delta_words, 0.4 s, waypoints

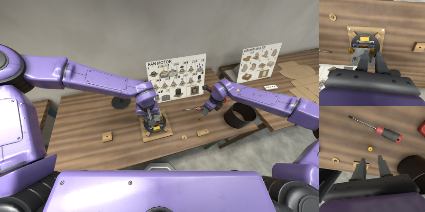R 295 598 344, 1 100 0, 80 0 60, 36. L -53 526 260, 1 100 0, -99 1 -12, 23. Base. Head 0 57. Camera 713, 0 84 54, 100 0 0

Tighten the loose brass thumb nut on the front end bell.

R left 7 down 72 away 3 ccw 43 L away 1 tipnear 1 ccw 62 B500500500 E500499
